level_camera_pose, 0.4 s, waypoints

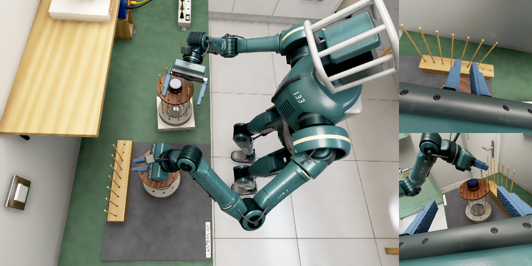R 6 766 451, -23 28 -93, -97 0 24, 110. L -133 836 230, -80 60 5, 7 0 100, 18. Base. Camera 1972, 8 92 39, 100 -9 0
R501691363477528407403500524110 L467709307420560505507500600018 B500500500

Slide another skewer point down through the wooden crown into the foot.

L446709326420558514518501598018
